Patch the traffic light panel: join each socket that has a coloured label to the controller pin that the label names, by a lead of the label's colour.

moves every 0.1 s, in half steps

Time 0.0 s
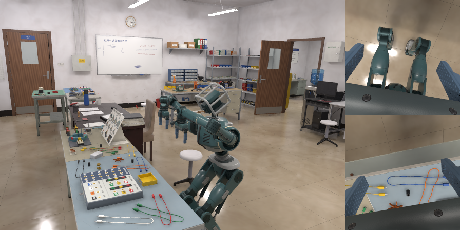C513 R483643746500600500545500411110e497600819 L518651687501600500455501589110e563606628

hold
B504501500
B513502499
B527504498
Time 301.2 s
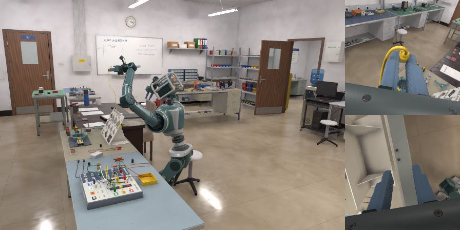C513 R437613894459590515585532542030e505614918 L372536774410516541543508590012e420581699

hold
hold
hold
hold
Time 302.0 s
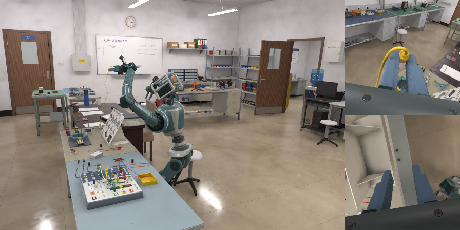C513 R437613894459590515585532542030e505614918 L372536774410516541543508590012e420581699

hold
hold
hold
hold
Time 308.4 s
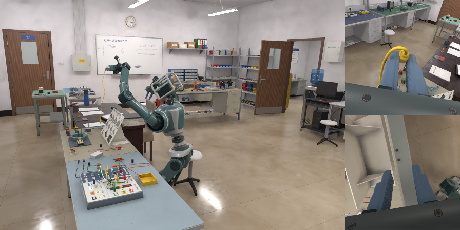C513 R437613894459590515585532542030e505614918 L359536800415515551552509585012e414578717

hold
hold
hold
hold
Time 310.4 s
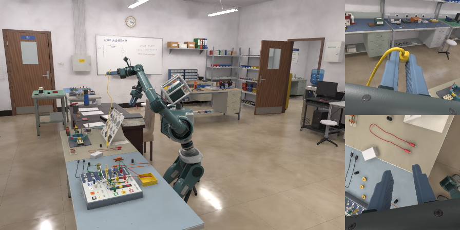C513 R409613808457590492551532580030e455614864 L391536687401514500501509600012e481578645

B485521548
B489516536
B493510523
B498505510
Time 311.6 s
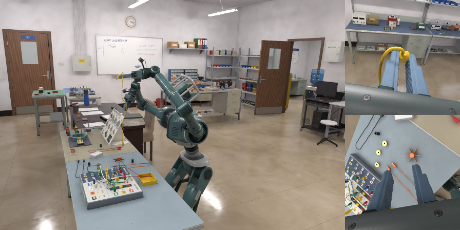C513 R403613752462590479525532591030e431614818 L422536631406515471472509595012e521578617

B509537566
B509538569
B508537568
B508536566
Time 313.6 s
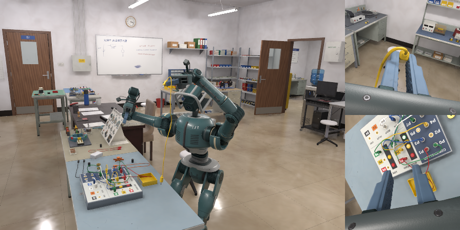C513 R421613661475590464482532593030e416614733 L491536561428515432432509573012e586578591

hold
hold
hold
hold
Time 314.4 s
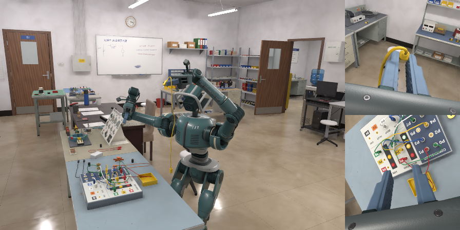C513 R421613661475590464482532593030e416614733 L491536561428515432432509573012e586578591

hold
hold
hold
hold
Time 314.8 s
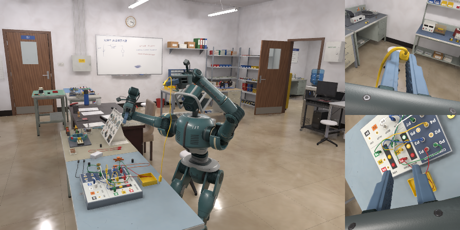C513 R421613661475590464482532593030e416614733 L491536561428514432432509573012e586578591

hold
hold
hold
hold
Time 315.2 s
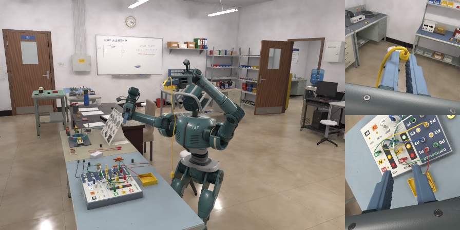C513 R421613661475590464482532593030e416614733 L491536561428515432432509573012e586578591

hold
hold
hold
hold
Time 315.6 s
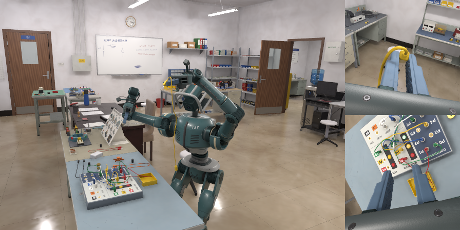C513 R421613661475590464482532593030e416614733 L491536561428515432432509573012e586578591

hold
hold
hold
hold
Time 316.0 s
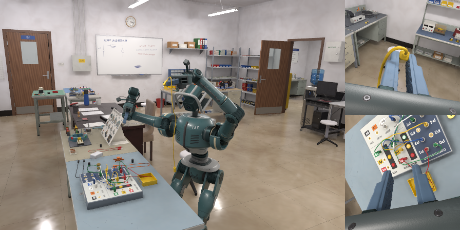C513 R421613661475590464482532593030e416614733 L491536561428515432432509573012e586578591

hold
hold
hold
hold
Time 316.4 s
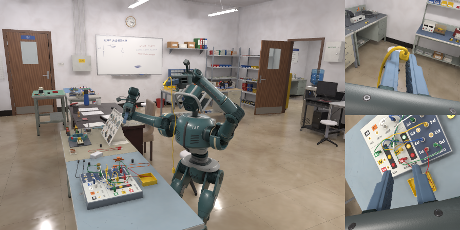C513 R421613661475590464482532593030e416614733 L491536561428515432432509573012e586578591

hold
L499522499501500499500
L497548494503500497500
L494582486504500496500
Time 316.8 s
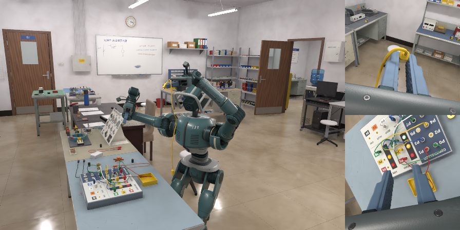C513 R421613661475590464482532593030e416614733 L490541560428516432432509573012e587580590

L492606482505500491500
L491620483508502488500
L490624485509502487500
L484626488511502485500
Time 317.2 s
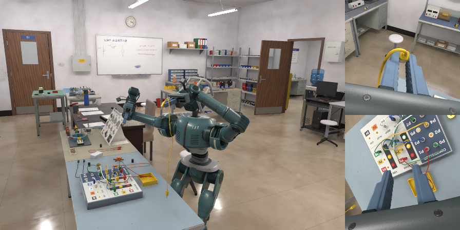C513 R421613661475590464482532593030e416614733 L489565557429524434434510574012e592589583

L477624495511502485500
L465620508512502484500
L451610523512504484500
L435596541512504484500e446502496
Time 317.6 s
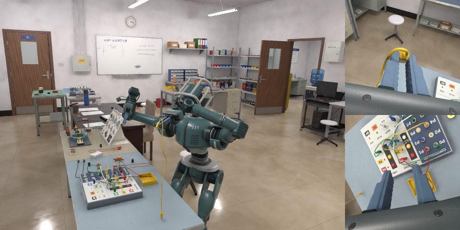C513 R421613661475590464482532593030e416614733 L482591558431538438436511576012e588596580

L426580554514504485500
L420572562515506484500
L420576562513508483500
L426584559512508484500
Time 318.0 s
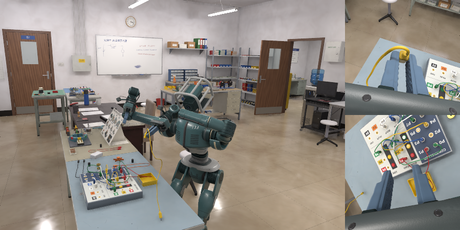C513 R421613661475590464482532593030e416614733 L467605569434550444440510579012e572595581

L433590555514508485500
L440598550514508488500
L445602545512508487500
L446606543512508487500
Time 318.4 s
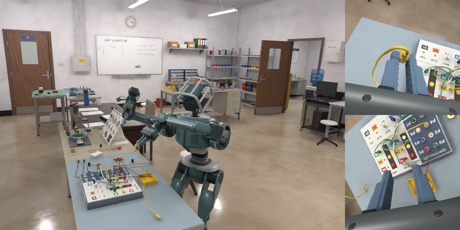C513 R421613661475590464482532593030e416614733 L452628581438563454446508584012e557601583

L448606542512510490500
L448608542514510491500
L448606542511508491500
L448606544510506493500
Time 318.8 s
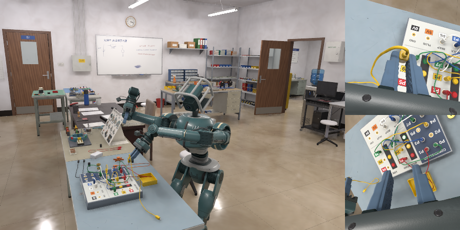C513 R421613660475590464482532593030e416614733 L440651590440572464452504588012e544612585

L449606543510506493500
L455610537508506494500
L464612530506506497500
L479606519504504498500
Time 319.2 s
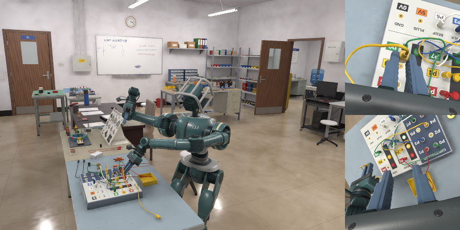C513 R421613661475590464482532593030e416614733 L430675598442576471456501590012e533624591

L492592509
L497570503
L500546500
L500522500
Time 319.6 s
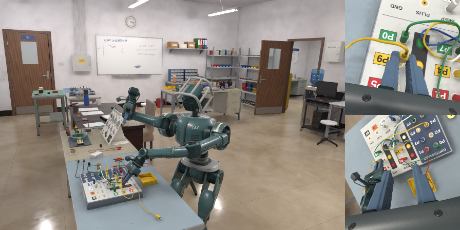C513 R421613661475590464482532593030e416614733 L429690599442577472457500590012e531632593

hold
hold
hold
hold
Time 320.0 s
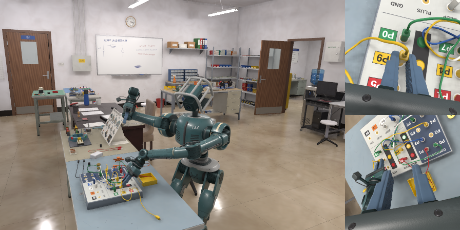C513 R421613661475590464482532593030e416614733 L429691599442577472457500590012e531633593

hold
hold
L501506499
L501512499
L500514500
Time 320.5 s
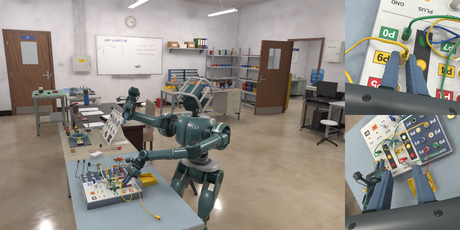C513 R421613661475590464482532593030e416614733 L429693599442577472457500590012e531633593

L499510501
L501508501
L501510501
L500512500
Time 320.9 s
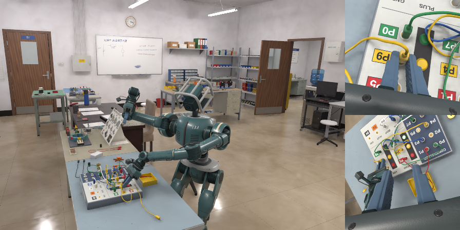C513 R421613661475590464482532593030e416614733 L429695599442577472457500590012e531635593

L500512500
hold
hold
hold
hold
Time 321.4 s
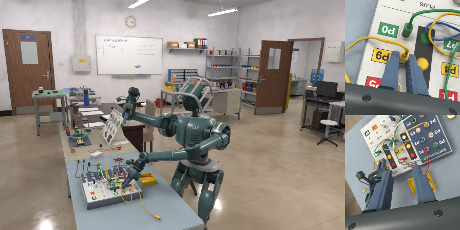C513 R421613661475590464482532593030e416614733 L429696599442576472457500590012e531635593

L500508500
L500514500
L501518499
L501522499
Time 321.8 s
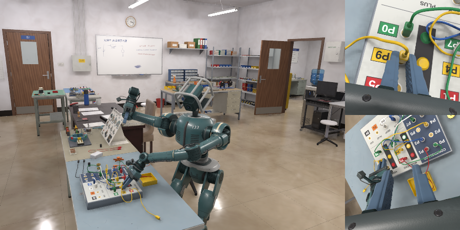C513 R421613661475590464482532593030e416614733 L429697600441576472457500590012e531636593

L501526499
L501528499
L501524499
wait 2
L501516499
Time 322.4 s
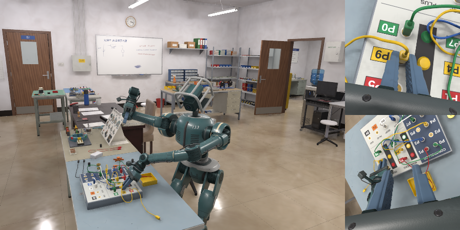C513 R421613661475590464482532593030e416614733 L429698600441576472457500590012e531637593

L501506499
L500500500
L500494500
hold
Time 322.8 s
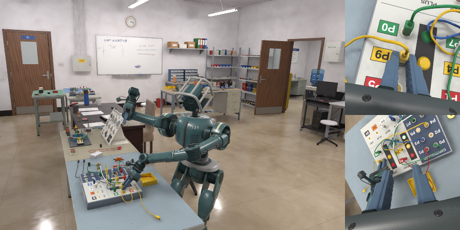C513 R421613661475590464482532593030e416614733 L429698600442577472457500590012e531636594

hold
L500500500
hold
hold
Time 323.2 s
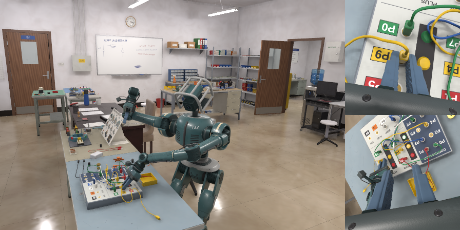C513 R421613661475590464482532593030e416614733 L429698600442577472457500590012e531636594

hold
L500500500500500500510
L500500500500500500509
hold
hold
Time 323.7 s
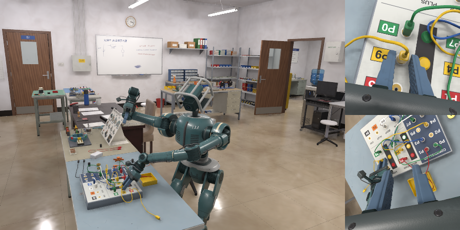C513 R421613661475590464482532593030e416614733 L429698599442577472457500590021e531636594

L504494501
L513480507
L522458509
L527432512501498501500
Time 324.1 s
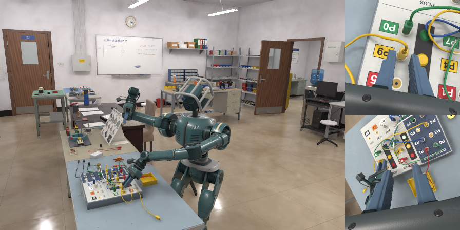C513 R421613661475590464482532593030e416614733 L432693601442577472457500590021e532633592

L529412513
L524404512
L517404508
L512412505
